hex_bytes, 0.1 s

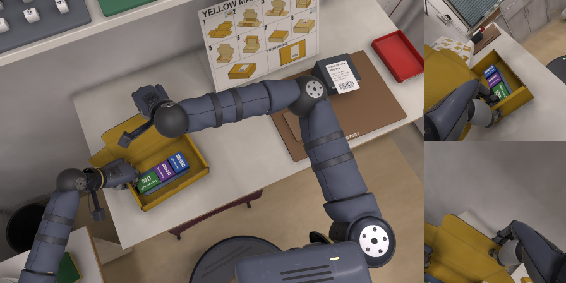R -170 819 388, -10 99 11, -53 -14 83, 0, tips 16 40 124, 23 52 125, 4 53 124, -13 53 122, -27 54 109. L -249 1021 245, 0 100 1, -85 0 -52, 4, tips 16 -35 125, 23 -53 126, 4 -54 125, -13 -54 122, -28 -52 110. Base. Camera 1945, 0 94 35, 100 0 0

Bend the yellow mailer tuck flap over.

7FD7B88096358557E0FFF8008008008008008008008008008027F47F4800800800800800800800800800FFF800800800800800800800800800800800800800800800800800800
